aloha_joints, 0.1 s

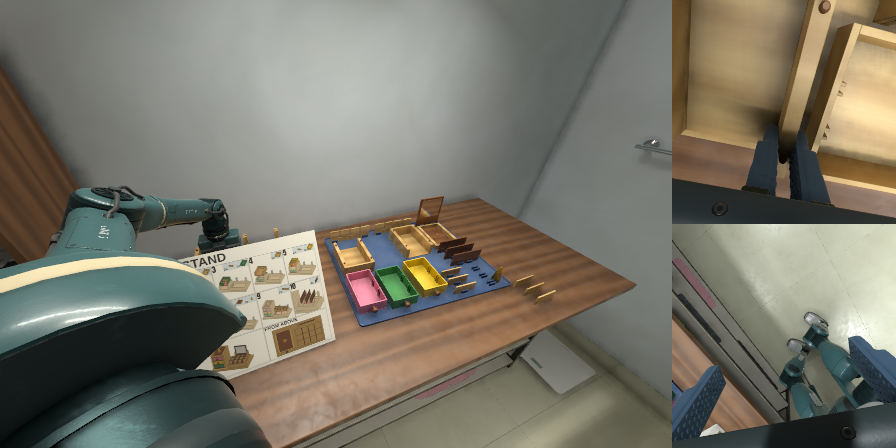R joints -19 130 35 113 -51 85 90, 370 -278 420, -1 -1 -100, -76 -65 1, 110. L joints 63 81 -98 51 -70 61 -154, 317 700 72, 0 1 -100, 87 -50 0, 11. Torso joints 458. Base. Head 40 34. Camera 97 57 625, 63 53 -56, 64 -77 0
[1.105, 1.414, -1.714, 0.895, -1.227, 1.061, -2.696, 0.10, -0.325, 2.272, 0.612, 1.978, -0.896, 1.479, 1.572, 1.00, 0.458, 0.000, 0.000, 0.000, 0.699, 0.593]

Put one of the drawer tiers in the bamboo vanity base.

[1.092, 1.401, -1.715, 0.878, -1.215, 1.052, -2.704, 0.00, -0.325, 2.271, 0.612, 1.979, -0.897, 1.480, 1.572, 1.00, 0.458, 0.000, 0.000, 0.000, 0.699, 0.594]
